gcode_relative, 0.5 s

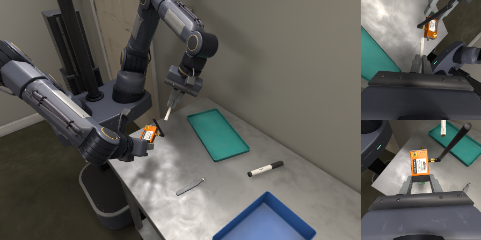R 500 -27 103, -34 64 -69, 84 54 9, 44. L 476 113 188, -25 -34 -91, -67 -61 41, 8. Camera 984 -245 643, -60 47 -65, 62 78 -2

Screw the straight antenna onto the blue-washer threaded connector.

T1 G91 G1 X5.0 Y-7.2 Z17.5 A10.2 B4.2 C-4.8 S34.7
T2 G91 G1 X-21.3 Y-17.1 Z17.8 A1.6 B10.2 C2.3 S5.2
